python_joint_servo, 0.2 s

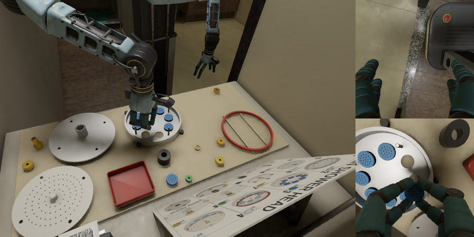R joints 41 77 -71 117 67 -69 96, 361 -327 875, 1 0 -100, 60 -80 0, 4, tips 20 -9 129, 19 11 130, -19 8 129, -19 -11 130. L joints -61 32 -14 98 5 -32 120, -1 310 640, 0 0 -100, 0 -100 0, 112, tips 19 66 131, 19 -66 131, -19 -66 131, -19 66 131. Torso joints 783. Base. Camera 743 -527 1358, -52 45 -73, 59 80 8
right.servo_j([0.717, 1.349, -1.233, 2.047, 1.167, -1.209, 1.669])
right.gripper.move(0.004)
right.move_thumb(0.020, -0.009, 0.129)
right.move_index(0.019, 0.011, 0.130)
right.move_middle(-0.019, 0.008, 0.129)
right.move_ring(-0.019, -0.011, 0.130)
left.servo_j([-1.059, 0.565, -0.237, 1.705, 0.096, -0.565, 2.095])
left.gripper.move(0.112)
left.move_thumb(0.019, 0.066, 0.131)
left.move_index(0.019, -0.066, 0.131)
left.move_middle(-0.019, -0.066, 0.131)
left.move_ring(-0.019, 0.066, 0.131)
torso.move(0.783)
base.move(0.000, 0.000, 0.000)

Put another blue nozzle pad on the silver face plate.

right.servo_j([0.680, 1.303, -1.258, 1.985, 1.123, -1.163, 1.668])
right.gripper.move(0.000)
right.move_thumb(0.019, -0.003, 0.126)
right.move_index(0.019, -0.002, 0.124)
right.move_middle(-0.019, -0.001, 0.124)
right.move_ring(-0.019, 0.003, 0.124)
